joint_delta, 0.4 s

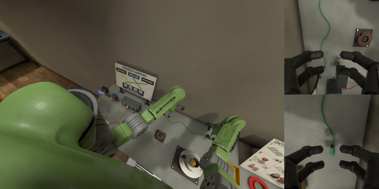R joints 17 23 7 64 142 115 125, 546 -340 73, -1 0 -100, 100 1 -1, 31, tips 19 -24 130, 18 24 131, -18 24 131, -18 -24 131. L joints -22 -6 68 37 42 -123 65, 506 26 175, 0 0 -100, -100 -1 0, 31, tips 19 24 131, 18 -24 131, -18 -24 131, -18 24 131. Torso joints 841. Base. Camera 99 34 880, 52 30 -80, 50 -87 0

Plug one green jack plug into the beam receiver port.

R499558416390595303595499t500500500i500500500m500499500r500500500 L499500501500500499501501t500500500i500500500m500500500r500500500 B500500500
